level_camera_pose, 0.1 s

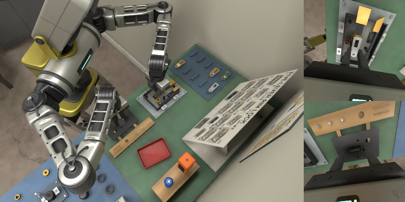R -197 845 369, 0 100 0, -74 0 -67, 61. L -24 850 510, -2 100 1, 67 2 -74, 20. Base. Camera 896, -5 88 47, 100 6 0
R451711342500600500426500433061 L494712377498600501567502426020 B500500500

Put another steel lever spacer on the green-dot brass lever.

L494713378497600501567503426016
